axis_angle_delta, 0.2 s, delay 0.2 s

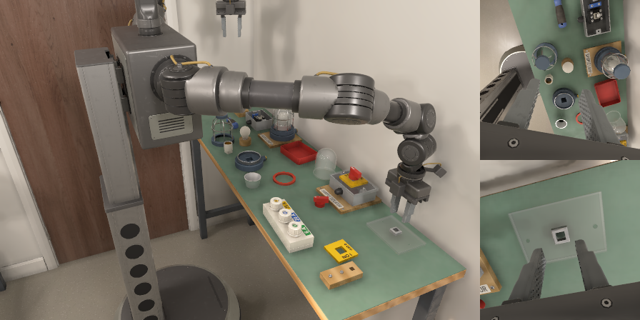R 596 -506 930, 0 0 -100, -2 -100 0, 37. L 420 310 1296, 0 0 -100, 89 -46 0, 48. Base. Camera -127 -1088 1585, 33 80 -50, 92 -39 -2

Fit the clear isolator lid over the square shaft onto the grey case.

right position: -0.1 0.0 -3.4
left position: 0.0 0.0 0.0
base: 0.0 0.0 0.0
